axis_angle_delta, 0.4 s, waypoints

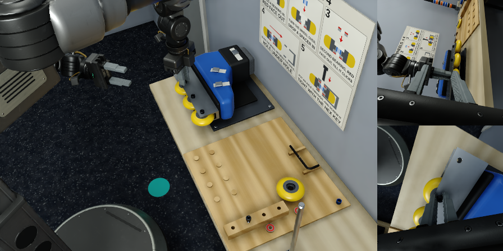R 519 -185 829, 0 0 -100, 100 0 0, 12. L 409 -39 882, 13 -99 0, 0 0 -100, 46. Camera -185 -747 1605, 52 43 -74, 51 -85 -13

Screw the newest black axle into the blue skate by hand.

right position: -0.1 0.0 0.0; rotation: 0.00 0.00 -1.00 24.8; gripper: 0.8
left position: 0.0 0.0 0.0; rotation: 0.01 -0.87 -0.49 0.1
